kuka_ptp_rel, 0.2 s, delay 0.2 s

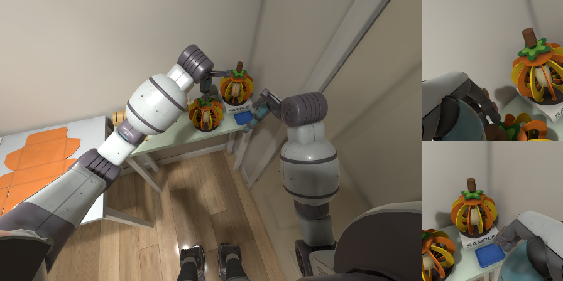R joints 10 13 1 133 15 -93 49, 537 -196 212, 12 46 -88, 88 -46 -12, 119, tips 21 -14 152, 30 130 154, 6 130 155. L joints 48 18 -46 105 14 -92 47, 686 -15 205, -1 -1 -100, -100 2 1, 30, tips 22 -33 153, 34 -83 154, 9 -83 154. Torso joints 554. Base. Camera 115 -4 758, 51 -3 -86, -6 -100 0

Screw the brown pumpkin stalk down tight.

L: PTP_REL {A1 0.05, A2 -0.61, A3 0.04, A4 -0.26, A5 -0.97, A6 -1.44, A7 1.31}
L: GRIP(16.1)
L: SET_thumb({thumb_x 0.0, thumb_y 0.5, thumb_z 0.1})
L: SET_index({index_x 0.2, index_y 3.3, index_z 0.1})
L: SET_middle({middle_x 0.0, middle_y 1.2, middle_z 0.0})
